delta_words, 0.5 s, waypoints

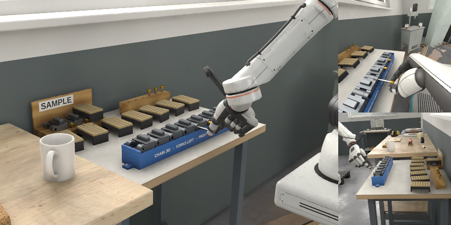R 154 474 1257, -45 80 41, 68 0 74, 1, tips 21 50 176, 23 80 178, 9 64 89, -14 61 80, -31 59 72. Base. Camera 538, 1 32 95, 100 -2 0

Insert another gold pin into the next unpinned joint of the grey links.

R left 28 down 1 away 24 tipaway 0 close 1t501509497i502491497m500500500r499500500l501500501 B500500500
